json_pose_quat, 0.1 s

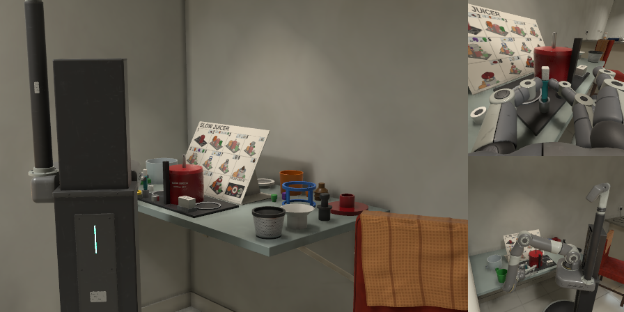R 454 -79 827, -21 -98 -1, -98 21 -2, 8, tips 0 -19 175, 30 96 176, 0 13 178, -30 108 170. Base. Camera -1870 -289 1317, 98 -6 -17, -6 -100 -1
{"arm": {"position": [0.454, -0.079, 0.827], "rotation": [0.541, 0.442, -0.557, 0.449], "gripper": 0.008, "thumb": [0.000, -0.019, 0.175], "index": [0.030, 0.096, 0.176], "middle": [0.000, 0.013, 0.178], "ring": [-0.030, 0.108, 0.170]}, "base": [0.000, 0.000, 0.000]}

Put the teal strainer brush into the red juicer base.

{"arm": {"position": [0.454, -0.079, 0.822], "rotation": [0.540, 0.443, -0.557, 0.449], "gripper": 0.000, "thumb": [0.000, -0.009, 0.171], "middle": [0.000, -0.003, 0.171]}}
